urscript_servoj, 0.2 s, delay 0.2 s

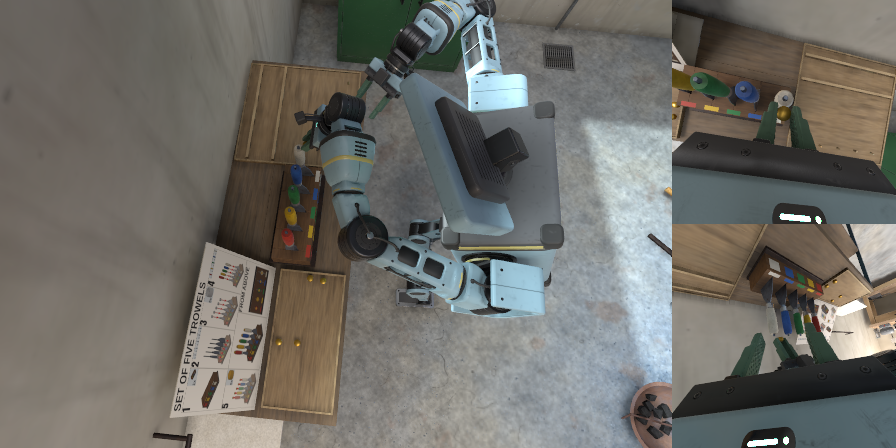R joints 98 88 -48 140 104 -57 7, 393 -242 308, 51 57 -65, -75 66 0, 56. L joints 129 -8 -84 74 -107 93 80, 544 -121 286, 50 0 -87, 0 -100 0, 19. Torso joints 424. Base. Camera 425 428 1282, 1 -31 -95, -99 -11 2
servoj([1.7082, 1.5359, -0.8340, 2.4507, 1.8111, -0.9917, 0.1250]) # right
rq_move(124) # right
servoj([2.2515, -0.1343, -1.4694, 1.2842, -1.8684, 1.6192, 1.3958]) # left
rq_move(212) # left
set_torso([0.424])
set_base([0.000, 0.000, 0.0000])

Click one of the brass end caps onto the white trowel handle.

servoj([2.2429, -0.1493, -1.4774, 1.2164, -1.8773, 1.5941, 1.3477]) # left
rq_move(255) # left
set_base([0.000, 0.000, -0.0002])
